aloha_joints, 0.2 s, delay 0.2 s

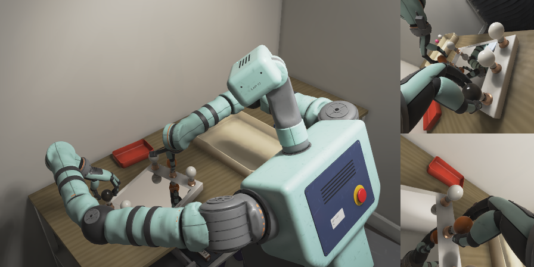R joints 108 29 -81 90 96 -124 160, 616 0 94, 0 0 -100, 84 -55 0, 35, tips 13 15 105, 18 63 106, 3 63 106. L joints 85 52 -42 56 146 -119 -51, 651 239 96, 0 -1 -100, 38 93 -1, 35, tips 13 -15 105, 18 -63 106, 4 -63 105. Torso joints 52. Base. Camera -232 676 995, 58 -56 -59, -71 -70 -4
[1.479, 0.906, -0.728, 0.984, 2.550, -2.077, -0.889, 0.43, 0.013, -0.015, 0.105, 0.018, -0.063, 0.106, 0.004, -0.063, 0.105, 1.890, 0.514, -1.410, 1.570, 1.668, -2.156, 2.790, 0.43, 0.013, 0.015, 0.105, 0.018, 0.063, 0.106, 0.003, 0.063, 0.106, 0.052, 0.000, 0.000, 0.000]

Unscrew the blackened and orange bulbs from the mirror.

[1.367, 1.007, -0.677, 1.206, 2.371, -1.756, -0.682, 0.19, 0.013, -0.025, 0.103, 0.017, -0.056, 0.104, 0.004, -0.059, 0.105, 1.798, 0.604, -1.323, 1.695, 1.440, -1.963, 2.367, 0.19, 0.013, 0.025, 0.103, 0.018, 0.055, 0.104, 0.004, 0.059, 0.104, 0.052, 0.000, 0.000, 0.000]
